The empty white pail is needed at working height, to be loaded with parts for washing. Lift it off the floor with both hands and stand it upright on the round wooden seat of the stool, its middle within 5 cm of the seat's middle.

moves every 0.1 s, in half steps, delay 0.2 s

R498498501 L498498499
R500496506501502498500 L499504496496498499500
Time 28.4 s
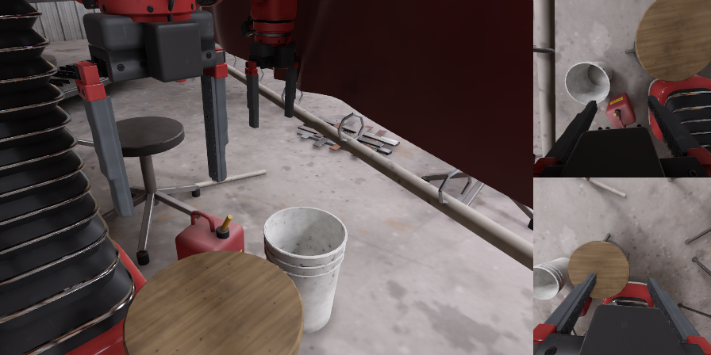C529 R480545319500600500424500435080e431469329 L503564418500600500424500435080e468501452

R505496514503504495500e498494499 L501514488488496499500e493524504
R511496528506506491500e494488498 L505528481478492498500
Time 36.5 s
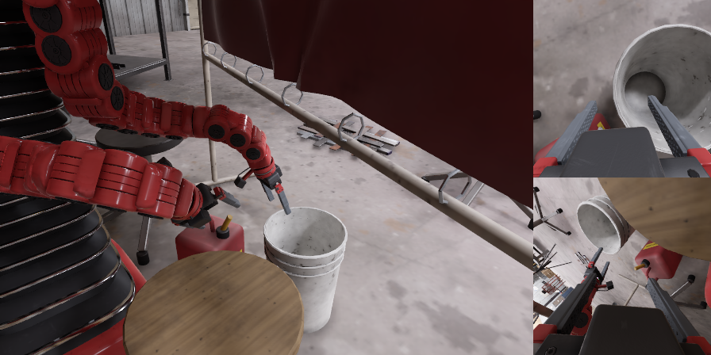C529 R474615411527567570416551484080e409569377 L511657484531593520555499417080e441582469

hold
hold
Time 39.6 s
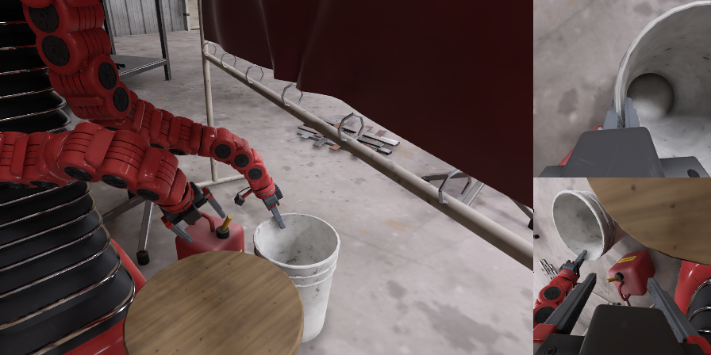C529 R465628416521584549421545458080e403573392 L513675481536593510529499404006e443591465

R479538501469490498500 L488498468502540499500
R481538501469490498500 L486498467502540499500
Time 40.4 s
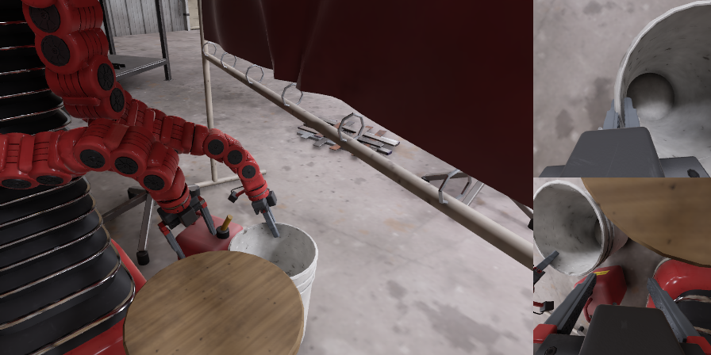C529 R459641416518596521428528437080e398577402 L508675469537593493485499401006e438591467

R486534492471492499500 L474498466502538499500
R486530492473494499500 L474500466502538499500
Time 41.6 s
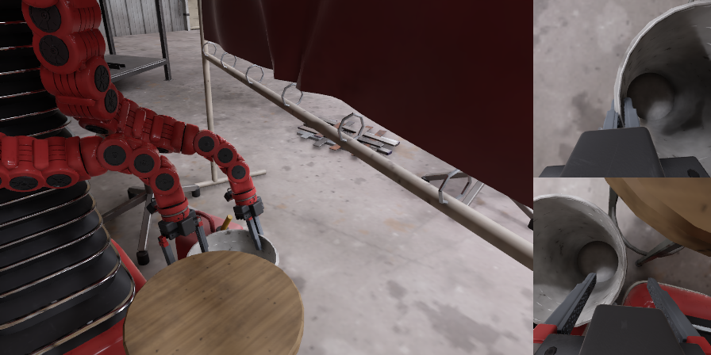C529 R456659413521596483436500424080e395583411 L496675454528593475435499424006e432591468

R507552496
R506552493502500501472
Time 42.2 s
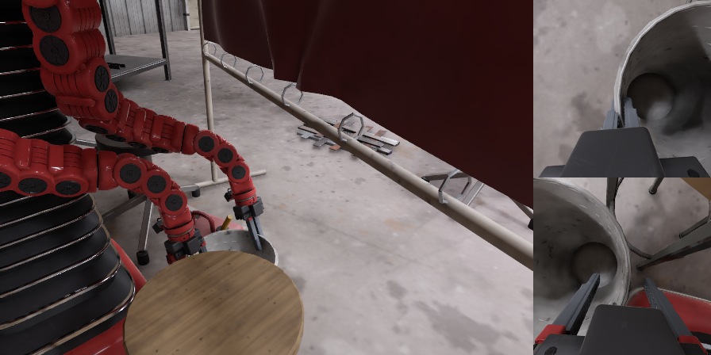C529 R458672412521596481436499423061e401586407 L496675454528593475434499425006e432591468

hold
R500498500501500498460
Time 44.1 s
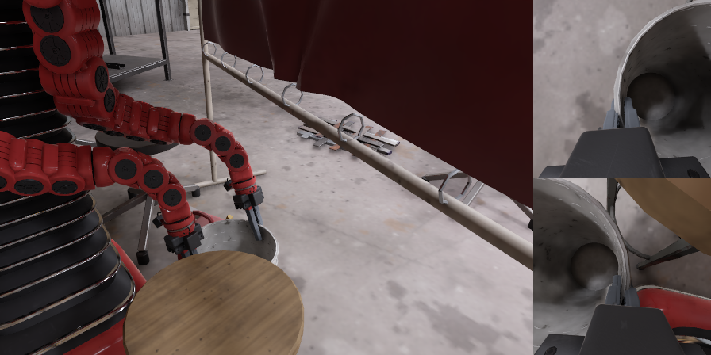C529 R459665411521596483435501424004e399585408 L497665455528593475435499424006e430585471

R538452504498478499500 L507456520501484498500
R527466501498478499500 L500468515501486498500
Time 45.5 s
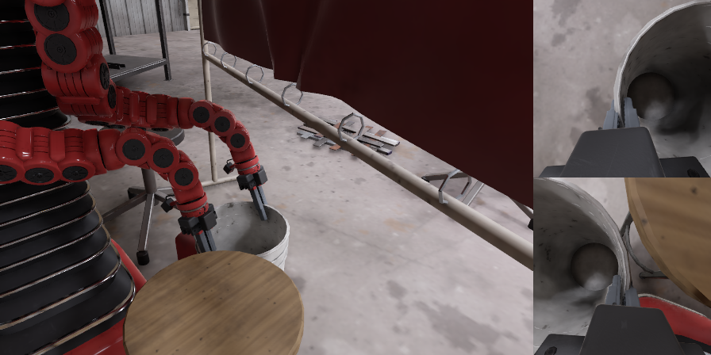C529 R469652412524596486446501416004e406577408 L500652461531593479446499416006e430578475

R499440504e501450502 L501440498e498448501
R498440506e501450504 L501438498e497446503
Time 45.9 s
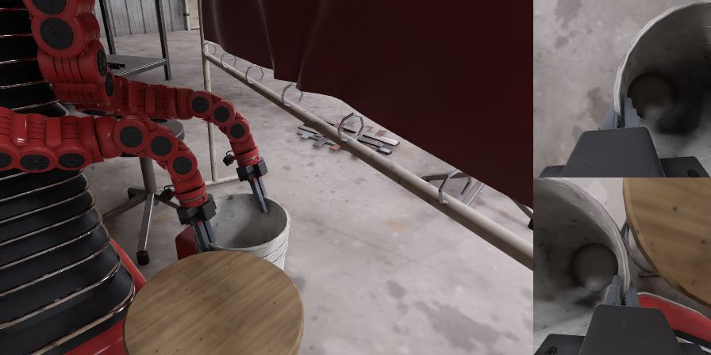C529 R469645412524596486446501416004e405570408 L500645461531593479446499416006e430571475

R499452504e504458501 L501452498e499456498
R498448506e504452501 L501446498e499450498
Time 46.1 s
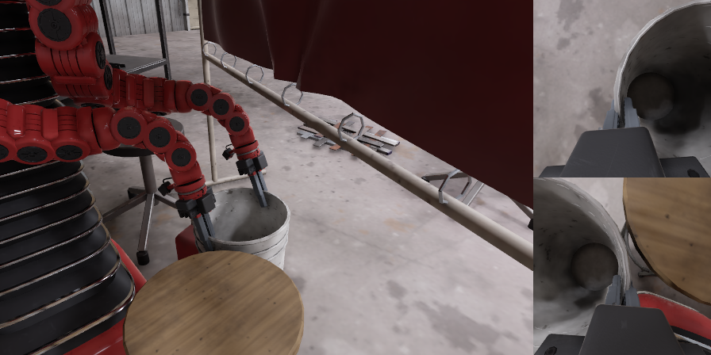C529 R469641412524596486446501416004e405566408 L500640461531593479446499416006e429567475

R498444506e504448501 L501442498e501446498
R497442503e501444502 L501442496e498444499
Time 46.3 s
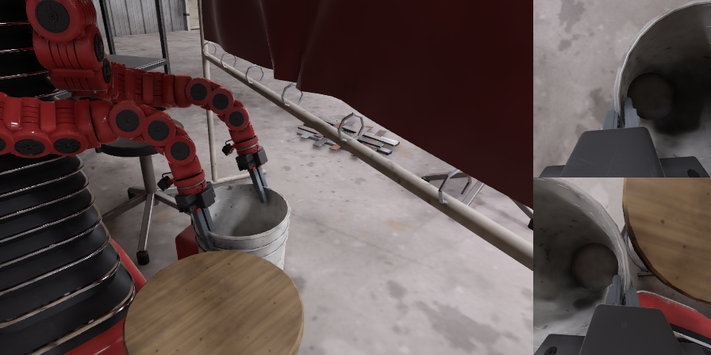C529 R469637412524596486446501416004e405562408 L500637461531593479446499416006e429564475

R497444503e503446503 L499444496e500448500
R499446504e503450503 L501446496e500450500
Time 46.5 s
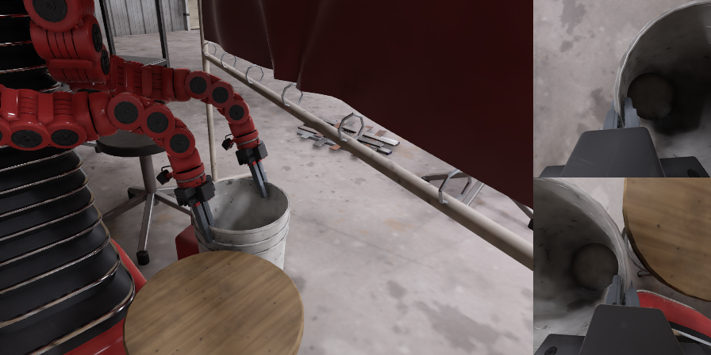C529 R469633412524596486446501416004e405558408 L500633461531593479446499416006e429559475

R499448504e504452501 L501446498e498452499
R499450504e504454501 L501450498e499454498
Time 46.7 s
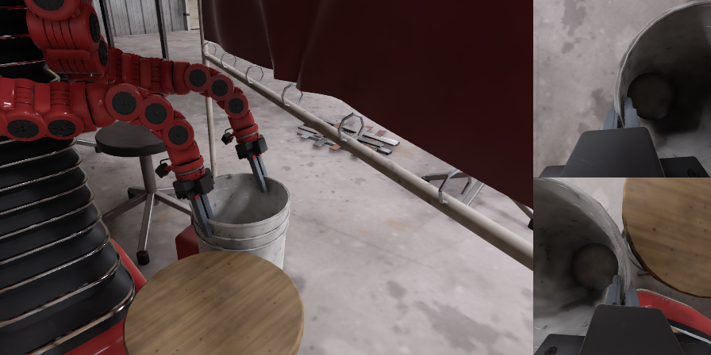C529 R469628412524596486446501416004e405554408 L500628461531593479446499416006e429555475

R497446503e501450502 L499446498e498450499
R497448503e504450501 L499448498e501450498
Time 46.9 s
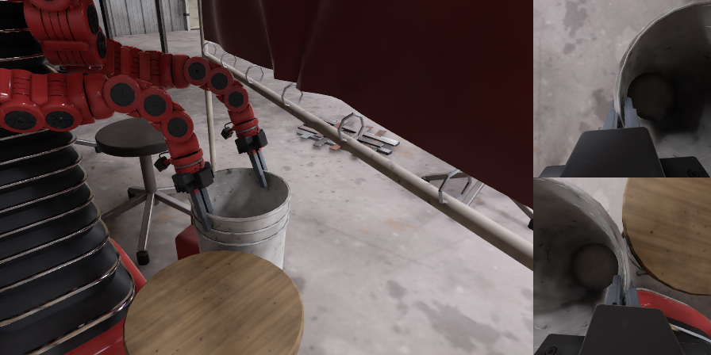C529 R469625412524596486446501416004e405550408 L500624461531593479446499416006e429551475

R498444506e504448501 L501442498e500446500
R499448504e504450501 L501446496e501450498
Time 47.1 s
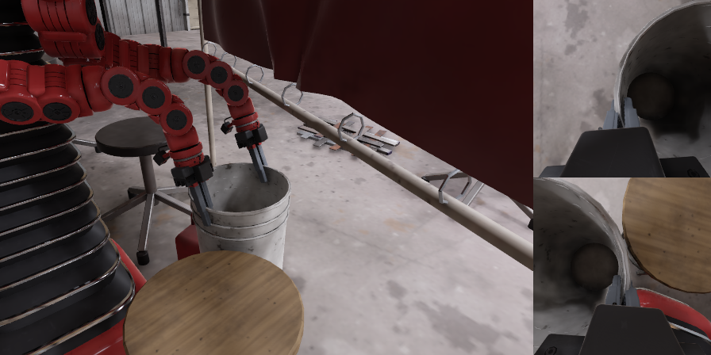C529 R469621412524596486446501416004e405546408 L500621461531593479446499416006e429547475

R499446504e504450501 L501444496e501450498
R497446503e501448502 L499444496e500450500
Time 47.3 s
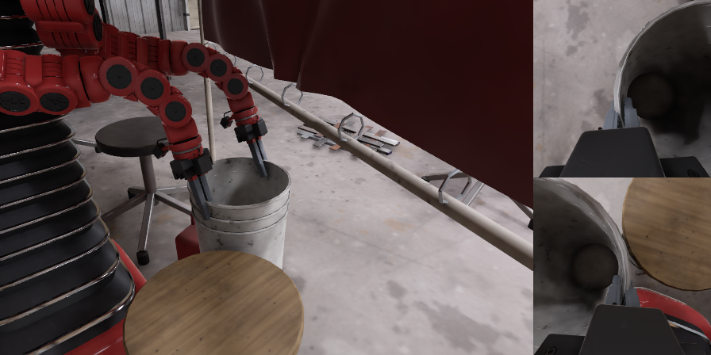C529 R469617412524596486446501416004e405542408 L500616461531593479446499416006e429543475

R497448505e503450503 L499446498e500452500
R497450505e503454503 L499450498e500454500
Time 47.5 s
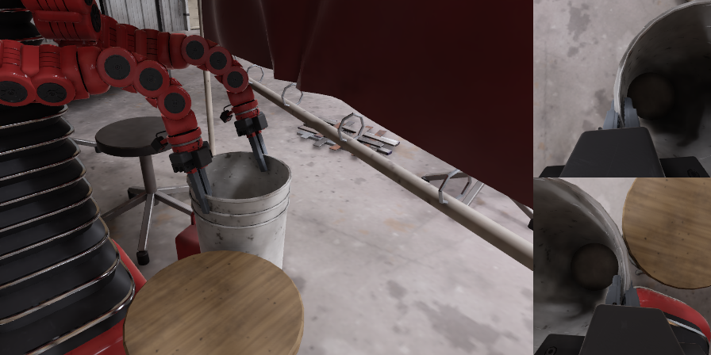C529 R469613412524596486446501416004e405538408 L500612461531593479446499416006e429539475

R499452504e504456501 L501452498e501456498
R499450504e504452501 L501450498e501452498
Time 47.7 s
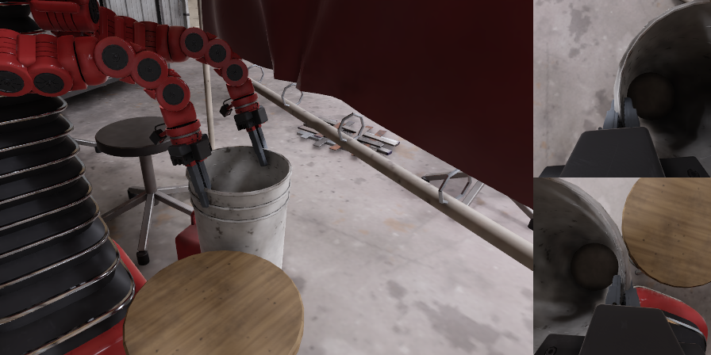C529 R469608412524596486446501416004e405534408 L500608461531593479446499416006e429535475

R499442504e504448501 L501442496e500446500
R497444505e503448503 L499444498e500448500
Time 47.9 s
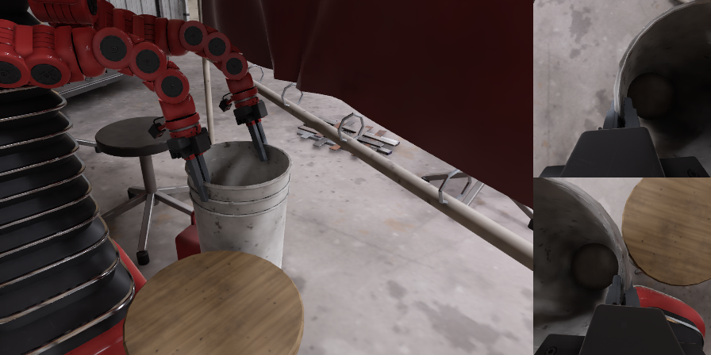C529 R469605412524596486446501416004e405530408 L500605461531593479446499416006e429531475

R497444505e503450503 L501442498e500448500
R497446505e501450502 L501444496e500450500
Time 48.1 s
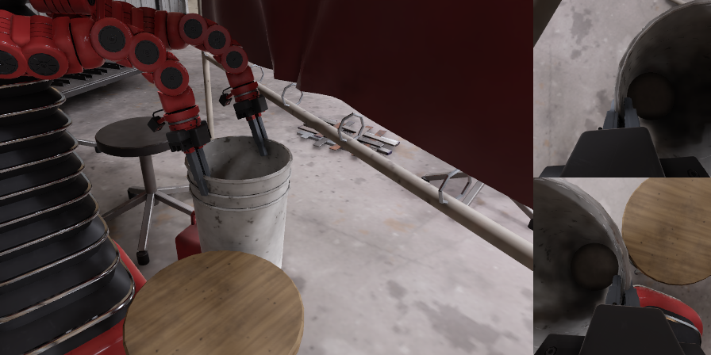C529 R469601412524596486446501416004e405526408 L500601461531593479446499416006e429527475

R499452504e504454501 L501450496e501454498
R497452503e504454501 L499450496e501454498
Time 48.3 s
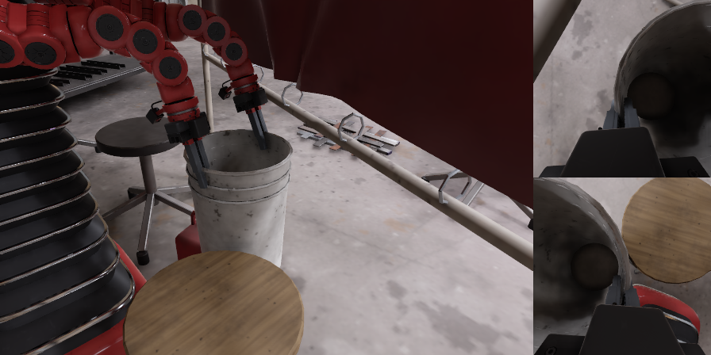C529 R469597412524596486446501416004e405522408 L500596461531593479446499416006e429523475

R497450503e504454501 L499450498e501454498
R497446503e504450501 L499446498e500450500
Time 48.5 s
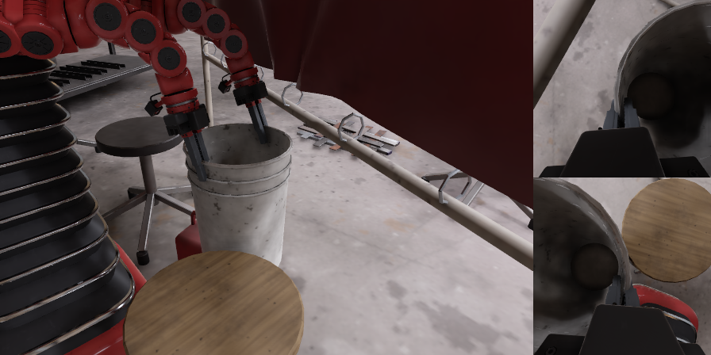C529 R469593412524596486446501416004e405518408 L500592461531593479446499416006e429519475

R498446506e503452503 L501446498e500452500
R499450504e504454501 L501450496e501454498
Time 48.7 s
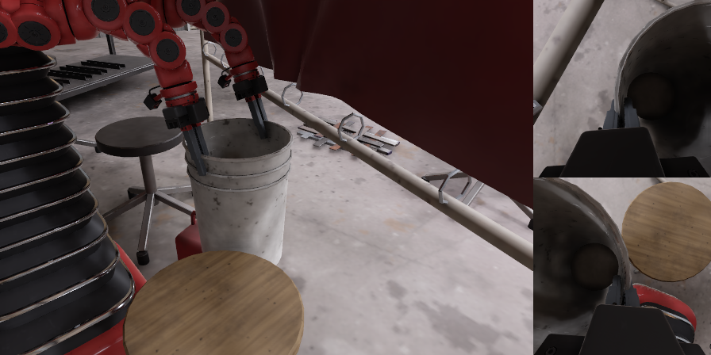C529 R469589412524596486446501416004e405514408 L500589461531593479446499416006e429515475

R499448504e504452501 L501448496e501452498
R497450503e504450501 L499448496e501450498
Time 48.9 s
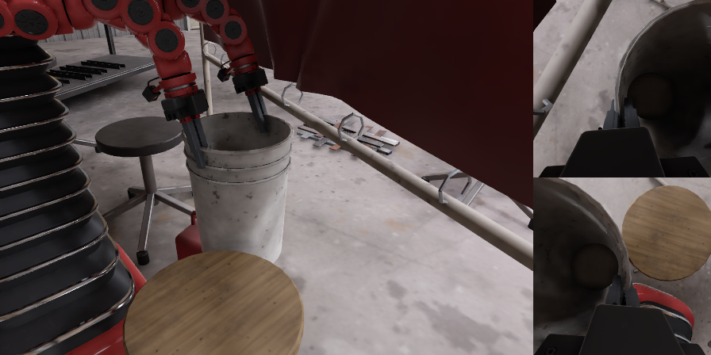C529 R469585412524596486446501416004e405510408 L500585461531593479446499416006e429511475

R497446505e504448501 L499444498e500448500
R497448505e503452503 L499448498e500452500
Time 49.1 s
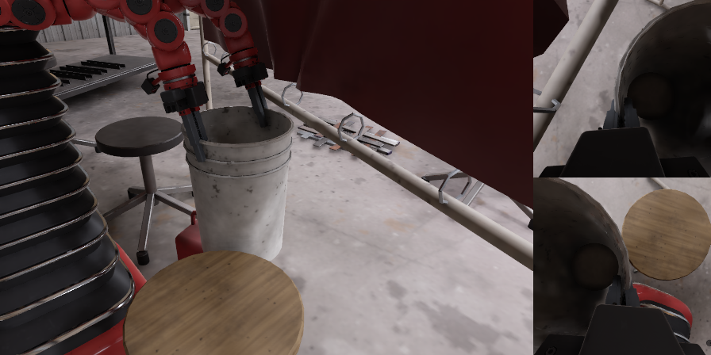C529 R469581412524596485446501416004e405507408 L500581461531593479446499416006e429508475

R497450505e504454501 L499450498e501456498
R499448504e504454501 L501448496e501454498
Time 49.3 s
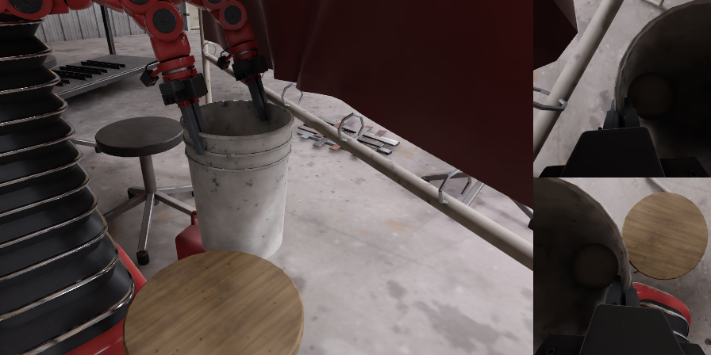C529 R469577412524596486446501416004e405503408 L500577461531593479446499416006e429504475

R497448503e504452501 L501448496e501452498
R497448503e504452501 L499446496e500450500
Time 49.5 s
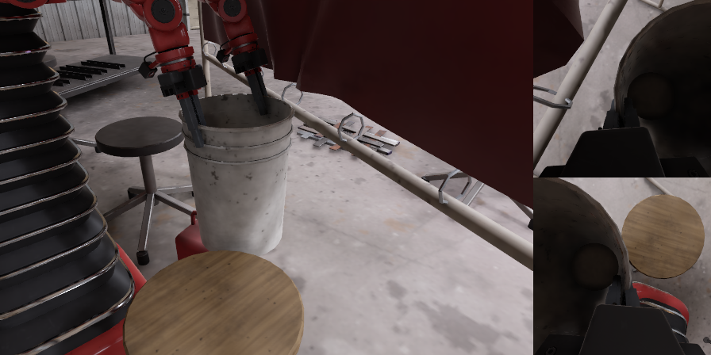C529 R469573412524596486446501416004e405499408 L500573461531593479446499416006e429500475

R497452505e502454501 L499450498e500454500
R497452505e504458501 L499450498e501456498
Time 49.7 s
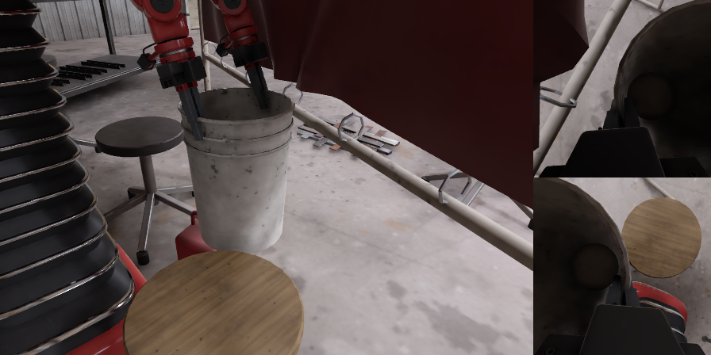C529 R469570412524596486446501416004e405495408 L500569461531593479446499416006e429496475

R497452505e504456501 L501450498e501456498
R497450505e504456501 L501450498e501454498
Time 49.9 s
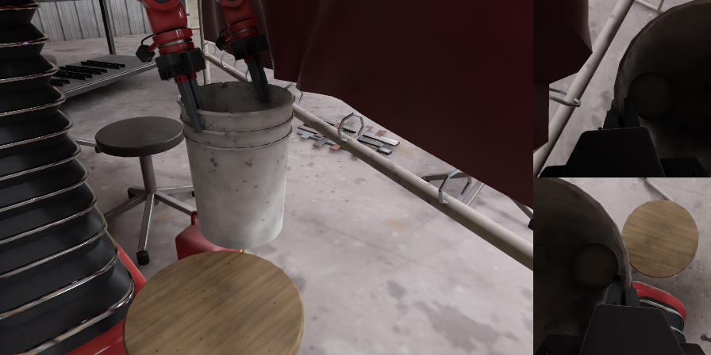C529 R469566412524596486446501416004e405491408 L500566461531593479446499416006e429492475

R497452503e504454501 L499452496e501454498
R497458503e506454500 L499456496e501456496
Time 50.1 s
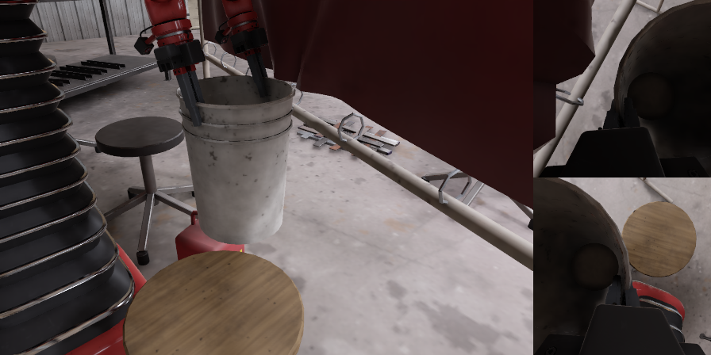C529 R469562412524596486446501416004e405488408 L500562461531593479446499416006e429489475

R497464503e507460498 L499464496e501462496
R497474505e506470500 L499472498e501472496
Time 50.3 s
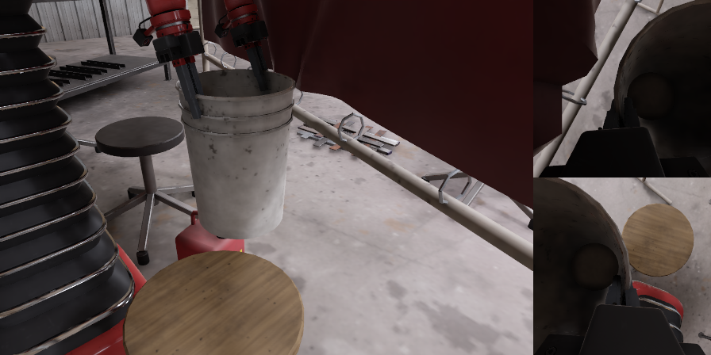C529 R469559412524596486446501416004e405484408 L500558461531593479446499416006e429485475

R497482505
hold
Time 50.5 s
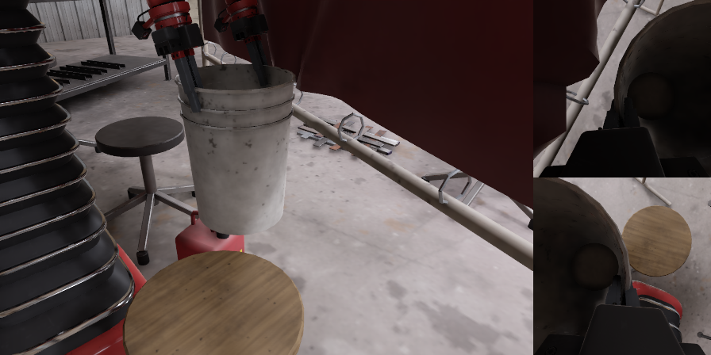C529 R469556412524596486446501416004e405480408 L500556461531593479446499416006e429482475

L501492498
hold
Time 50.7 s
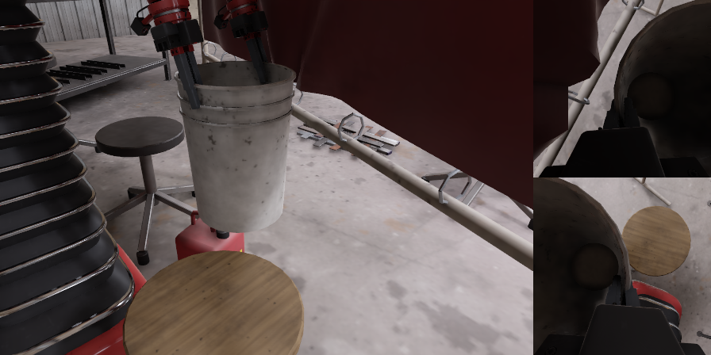C529 R469555412524596486446501416004e405479408 L500554461531593479446499416006e429480475

hold
hold
R497488487498496501500 L502488478501504498500
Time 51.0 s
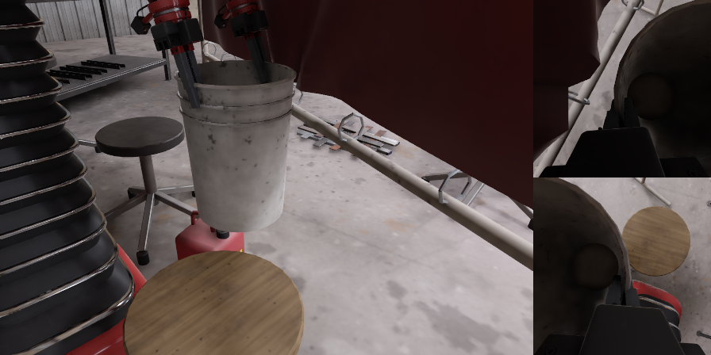C529 R469554412524596486445501416004e406479408 L500554460531593479446499416006e430480475

R495484465498498501500 L504482453501506498500
R494476436498502499500 L511474420501510496500
R493472417498506499500 L513470396501514496500
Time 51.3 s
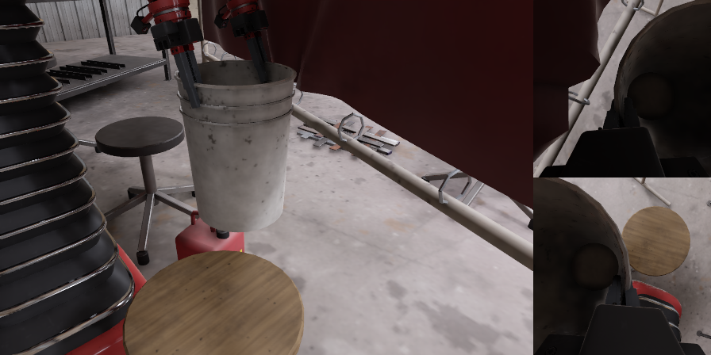C529 R469554412524596485445501416004e405479407 L500554460531593479446499416006e430480475

R491470400498512501500 L514470377499518498500
R489472394498514501500 L514474367499520498500
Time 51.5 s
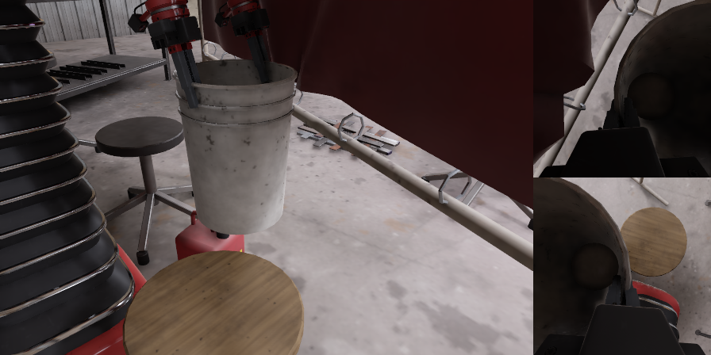C529 R468553407523596486444501417005e404480406 L501553455530593479444500417006e431480473

R485476391496516499500 L514476361499522496500
R482482390496516499500 L511480358499522496500
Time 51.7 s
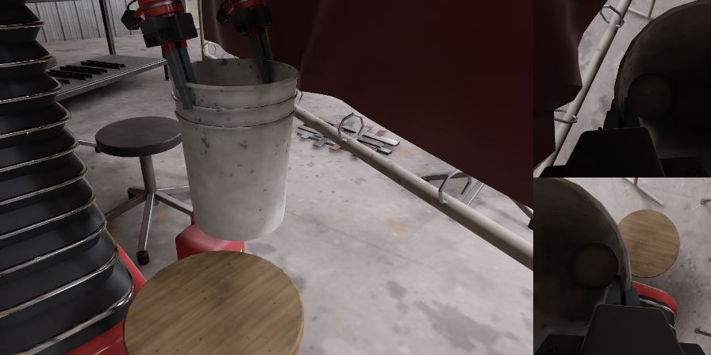C529 R468551399522596485441501419005e403480403 L502550445529593478441500419006e433480470

R478484389496516499500 L505484356499522498500
R476488388496516501500 L503488356499522498500
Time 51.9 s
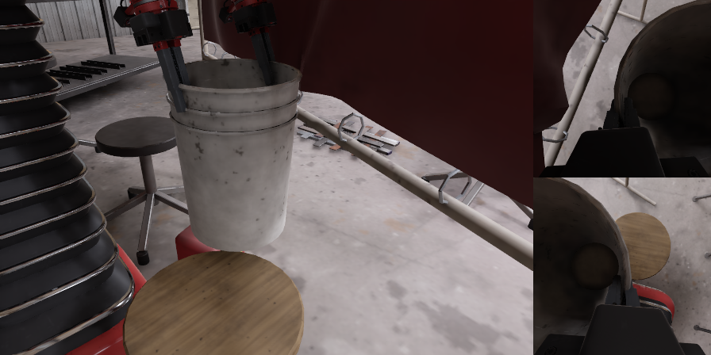C529 R467549390522596484437501423005e402481399 L504549434528593476436500423006e437481466

R473490390498516501500 L498490357499522498500
R471494391498516499500 L496492358499522498500
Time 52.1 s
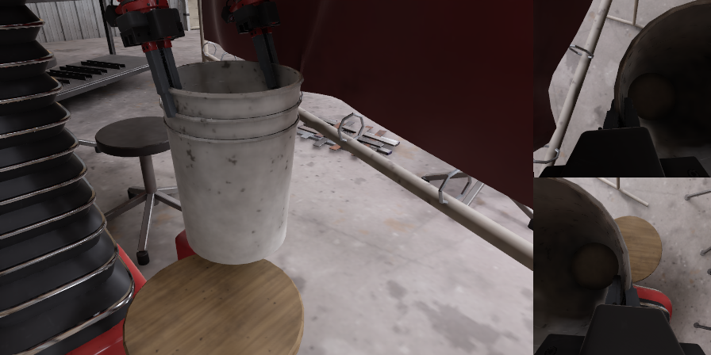C529 R465548380521596482432501426005e401482395 L505548422527593475432500427006e441482460

R471494397498516499500 L494492364499522498500
R472494404498514501500 L492494374499520498500
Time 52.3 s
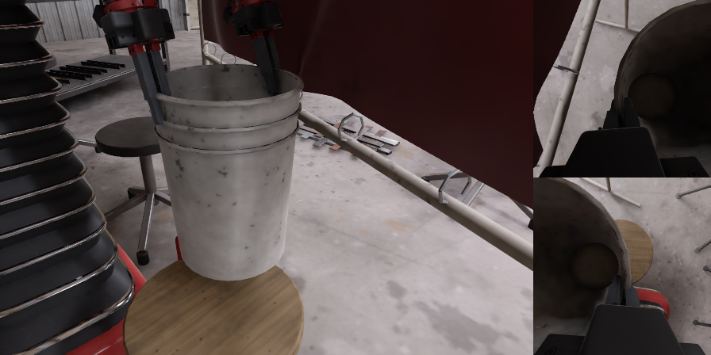C529 R463548371520596481428501431005e400484391 L505548410525593473428500431006e444483454

R474494417498512501500 L490494388501518498500
R476498427498510501500 L488494404501516498500
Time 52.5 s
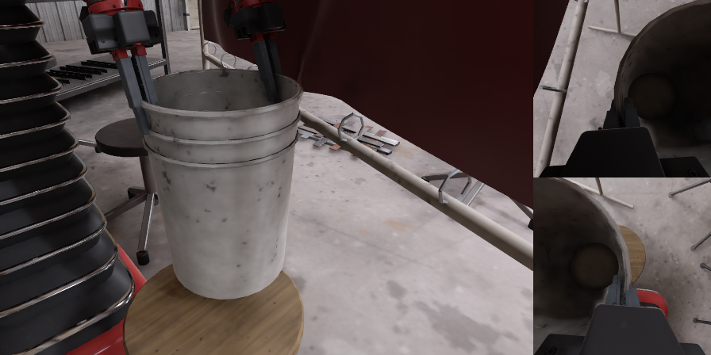C529 R461548362519596480424501435005e399485386 L505548399524593471424500435006e448485447

R481512447 L487508432
R484530465 L486526457
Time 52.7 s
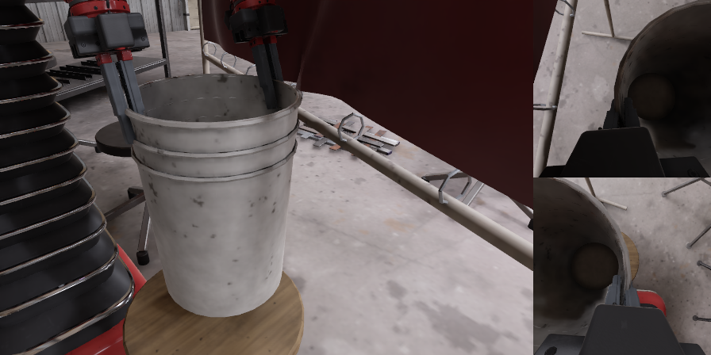C529 R458548354517596479421501439005e399485382 L504548389522593470421499439006e450486441

R488546482 L485544477
R489554493 L487552488
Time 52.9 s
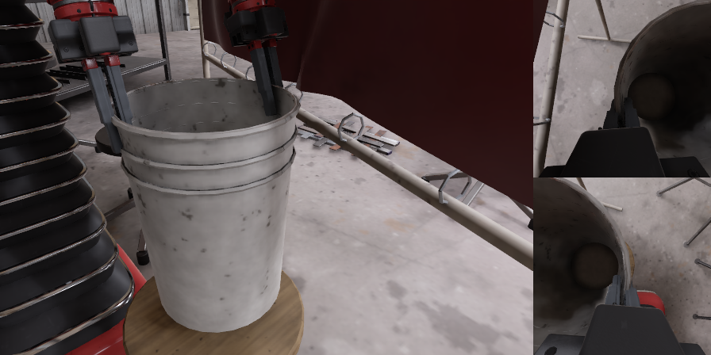C529 R457549348517596478419501441005e398486379 L504548382522593469419500442006e452486436

R496550493 L493550488
R500542492 L497540487
